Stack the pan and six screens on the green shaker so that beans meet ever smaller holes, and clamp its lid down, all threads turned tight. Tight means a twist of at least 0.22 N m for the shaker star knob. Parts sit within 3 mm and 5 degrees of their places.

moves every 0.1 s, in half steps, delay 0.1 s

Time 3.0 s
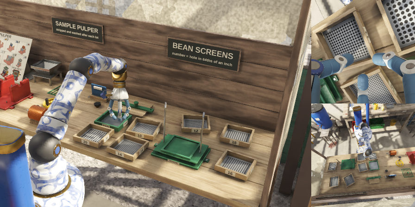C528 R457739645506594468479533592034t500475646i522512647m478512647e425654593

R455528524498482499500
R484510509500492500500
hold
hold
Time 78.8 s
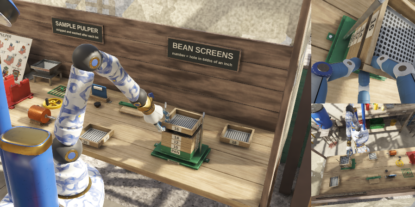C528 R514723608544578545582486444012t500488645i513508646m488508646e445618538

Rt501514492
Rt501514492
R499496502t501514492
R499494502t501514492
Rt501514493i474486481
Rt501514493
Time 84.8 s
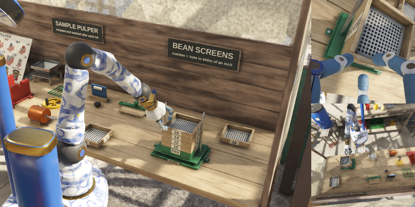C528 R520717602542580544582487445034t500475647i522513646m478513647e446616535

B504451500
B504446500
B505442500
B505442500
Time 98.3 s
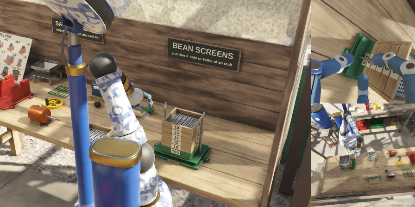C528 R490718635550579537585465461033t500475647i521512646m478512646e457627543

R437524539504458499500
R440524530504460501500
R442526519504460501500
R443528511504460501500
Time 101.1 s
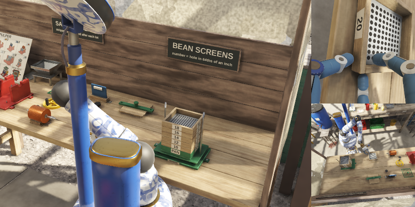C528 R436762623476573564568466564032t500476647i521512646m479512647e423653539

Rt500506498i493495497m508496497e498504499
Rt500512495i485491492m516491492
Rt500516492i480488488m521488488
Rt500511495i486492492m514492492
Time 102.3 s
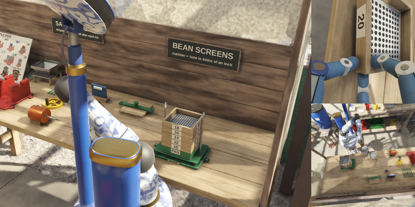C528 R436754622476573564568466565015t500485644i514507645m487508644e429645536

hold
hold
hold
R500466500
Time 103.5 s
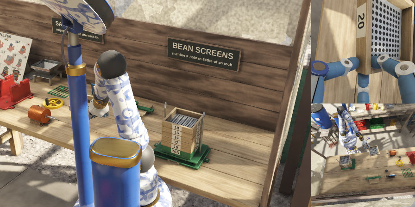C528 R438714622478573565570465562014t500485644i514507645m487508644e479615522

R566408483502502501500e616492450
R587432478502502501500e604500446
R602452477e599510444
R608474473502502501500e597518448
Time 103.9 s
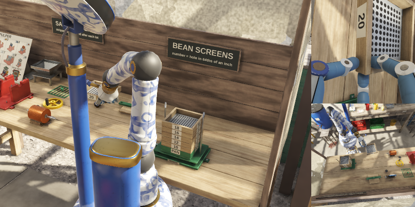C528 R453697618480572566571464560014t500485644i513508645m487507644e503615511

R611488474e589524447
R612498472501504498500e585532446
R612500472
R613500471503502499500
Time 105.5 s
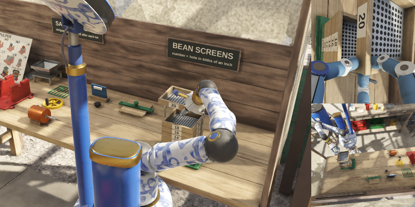C528 R543699595485571569575462555014t500485644i513507644m487507644e552660470

R510550497e505514498
R500530500e500502500
hold
hold
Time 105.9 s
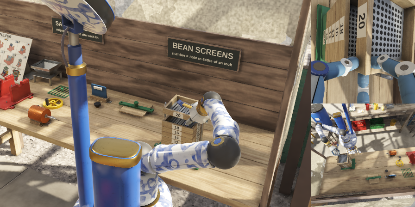C528 R546708595486571569574462555014t500485644i513507644m487507644e553661469

hold
R499506497496502499500
R499512497491504495500
R497516497488504493500
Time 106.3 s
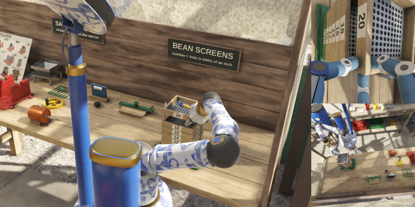C528 R545709594487573567575463555014t500485644i513507644m487507644e552658470

R497516497488504493500
R499512497
R500508500e502500507
R499506504e507506505
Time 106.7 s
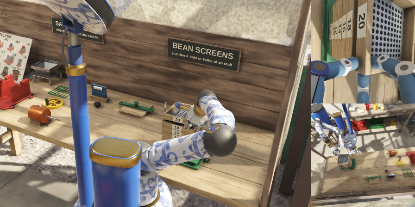C528 R545712594491578562574464556014t500485644i513507644m487507644e550653473

R498504506
R497502508i478490485m517491490
R498502506
R499506504506500502500
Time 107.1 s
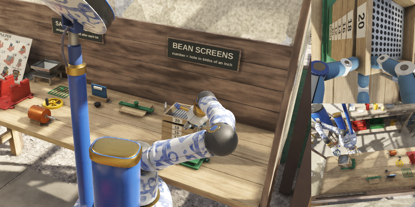C528 R545713595491578562574464556014t500485644i513507644m488508644e551653475

R500512500509500503500
R501512496509500503500
R502510494508498501500
R503506492
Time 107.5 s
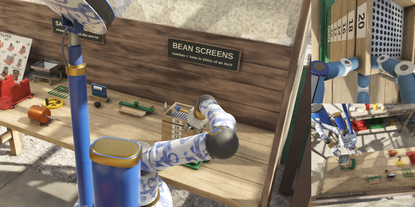C528 R545715595490575566575462555014t500485644i513507644m487508644e552657472

R502504494500500500500t500508497i483492489m513493493
Rt500503499i494497497m505498498
R500500500t500499500i501500500m499500500
R500500500502500501500t500498500i501500500m498500500
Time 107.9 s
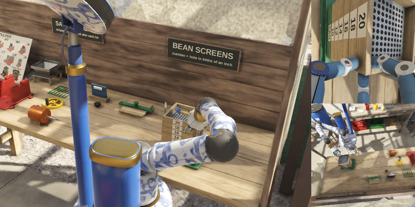C528 R545716594490575566574462555015t500485644i514508645m488508644e551657471

Rt500498500i501501500m498501500
Rt500497500i501501499m498501500
Rt500493501i505503500m494503501
Rt500489502i509506501m491505502
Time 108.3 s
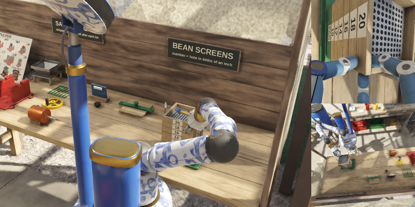C528 R545716594490574566574462555020t500482644i516509645m485509644e551657471

Rt500492502i510506502
Rt500495501i506504501m494503501
Ri502501501
R499498502
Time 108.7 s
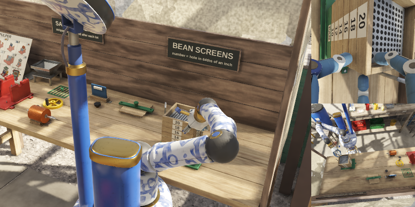C528 R545716594490574566574462555039t500473646i525514646m477513646e551657471

R499494504t500499500
Rm499501501
hold
hold
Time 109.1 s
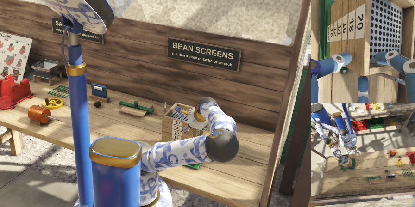C528 R545715594490574566575462555041t500471646i525514647m475514646e551657471

R500476500
R500450500
R501428498e495498496
R500422500e497498497
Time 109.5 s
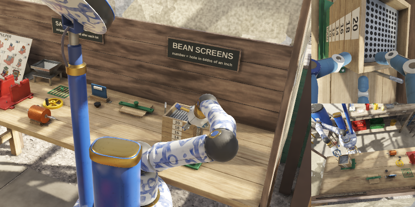C528 R545709594490574566575462554042t500471646i525514647m475515647e550656470

R500432500
R500452500
R500474500
hold
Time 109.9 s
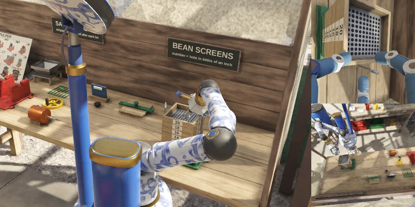C528 R545696594490574566575462554042t500471646i525514647m475515647e549655471

hold
hold
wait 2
B503504500
B509510500
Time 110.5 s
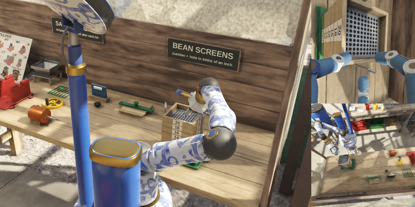C528 R545696594490574566575462554042t500471646i525514647m475515647e549655471

B516518500
B523525500
B529532500
B535538500
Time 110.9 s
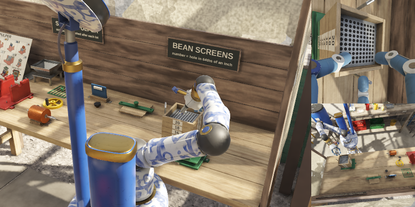C528 R539696603490574567575462554042t500471646i525514647m475515647e542655482

B539543500
B542547500
B545550501
B547552501
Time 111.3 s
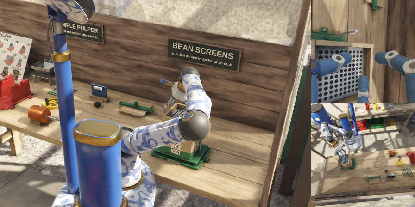C528 R526696624490574567575462554042t500471646i525514647m475515647e528655504

B548553500
B548553500
B547552500
B545549500
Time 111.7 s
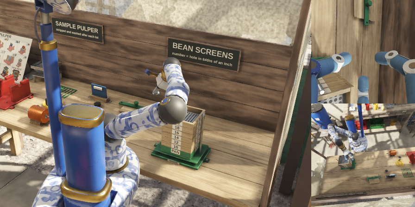C528 R509696649489574566574462555042t500471646i525514647m475515647e511655529

B541546500
B537541500
B533537500
B527530500
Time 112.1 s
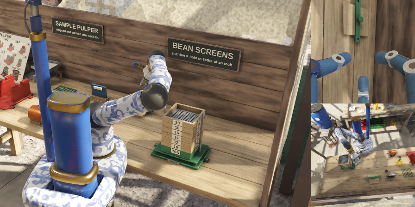C528 R495696670490574566574462555042t500471646i525514647m475515647e498655548

B522524501
B515517500
B508509500
hold
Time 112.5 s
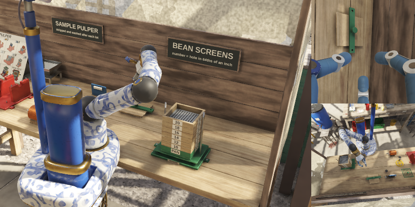C528 R488696681490574566574462555042t500471646i525514647m475515647e493655557

hold
hold
hold
R504476484496510501500
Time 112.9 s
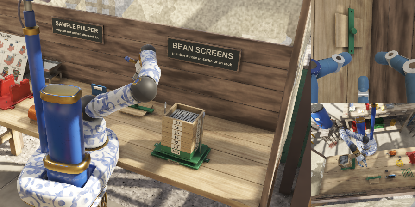C528 R488696681489574566574462555042t500471646i525514647m475515647e493655557

R506452466492522504500
R504430453487536506500e433448474
R503416450485548507500e417434483
R493414461481558510500e406420502
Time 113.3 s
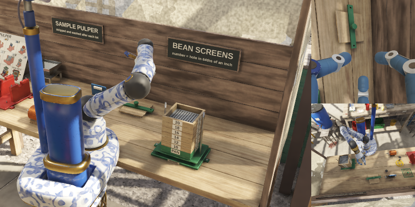C528 R490685673500578563585467542042t500471646i525514647m475515647e480645552

R480422478481564512500e403412527
R473442503480564514500e409412552
R469464527482562515500e420418575
R468492554484562515500e424422604
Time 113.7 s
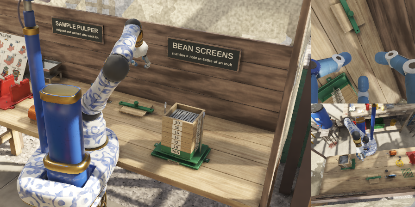C528 R487671669516585550597477509042t500471646i525514647m475515647e465631558

R468518578483560517500e428430629
R474546589486550516500
R481564587488538515500
R487578578490534516500
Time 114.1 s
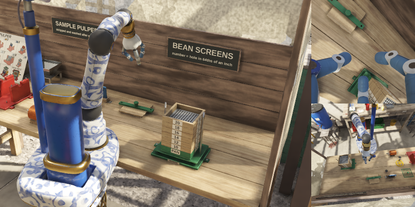C528 R481676685523593529594488467042t500471646i525514647m475515647e446615590

R492584576490534516500
R498588571493530514500
R501592566493526512500
R505594557493528512500
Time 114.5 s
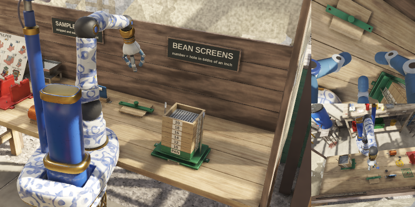C528 R479694700518597517585494447042t500471646i525514647m475515647e428617622

R506600555492532516500
R506600549494530517500
R507604545496526518500
R504602542496522516500
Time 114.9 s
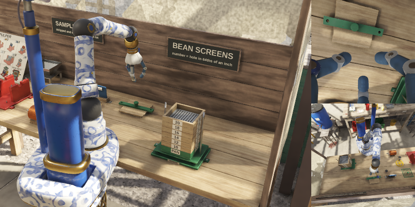C528 R480712709512599509573497432042t500471646i525514647m475515647e426626642

R505602540495520513500
R505600540494518511500
R506594536495516509500
R505574527495512507500
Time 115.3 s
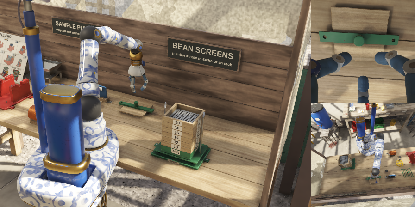C528 R480737719502600502560500420042t500471646i525514647m475515647e431644662

R502550518499508504500
R501524509499504502500
hold
hold
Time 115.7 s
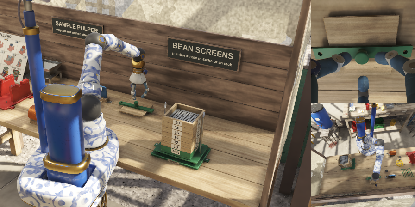C528 R481746722500600499556500417042t500471646i525514647m475515647e433649667

hold
R499490497502480501500
R498480495502458501500
R499470491503436499500
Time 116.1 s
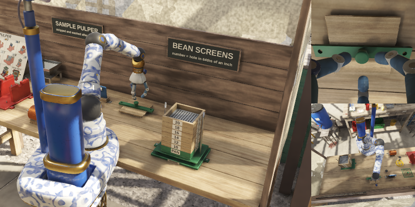C528 R481744722499600500567500426042t500471646i525514647m475515647e433647665

R498468493503422499500
R500468494502414501500
R499470496502414501500
R501474498502414501500
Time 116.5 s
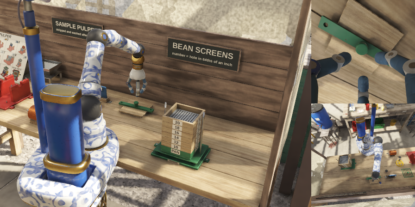C528 R480738720499600501597501476042t500471646i525514647m475515647e437641660

R502478501500414500500
R503482503500412500500
R502486505502414501500
R504490508502414501500
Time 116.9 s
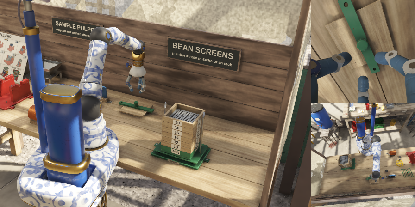C528 R480734721499600500595501530042t500471646i525514647m475515647e440639658

R507492511502414501500
R506496513502414501500
R505500515502414501500
R507504517502412501500
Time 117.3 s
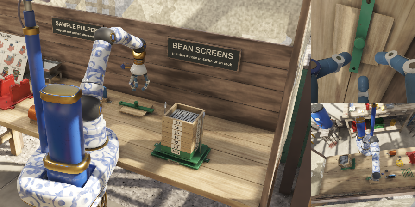C528 R482733723499600500553501585042t500471646i525514647m475515647e446640657

R510508520503414499500
R511512521503412499500
R511514523502414501500e520522516
R512518526502414501500e521528518
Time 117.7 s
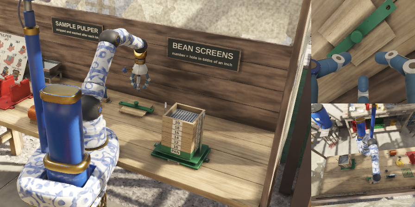C528 R484735728499600499494501600042t500471646i525514647m475515647e451643659

R511522529502412501500
R513526530503412499500
R514528533503414499500
R513530534503420499500
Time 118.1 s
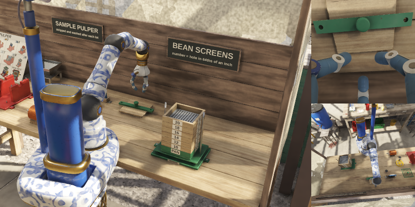C528 R486741734500600499436501577042t500471646i525514647m475515647e457651664

R514528533502426501500
R509522522502444501500
R508516513503462499500
R502506507503482499500
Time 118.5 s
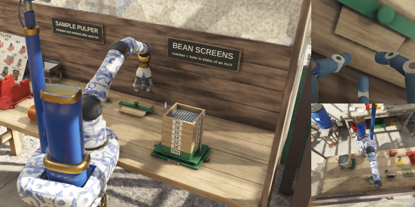C528 R488746739500600499410500544042t500471646i525514647m475515647e461658667

R501502503500494500500
hold
hold
R489482477500518500500
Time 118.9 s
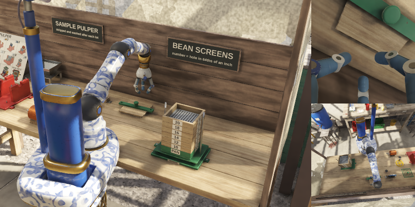C528 R489746740500600499409500541042t500471646i525514647m475515647e461659667

R477470451501538498500
R468476429501556498500
R463498421500564500500
R469516432499556502500
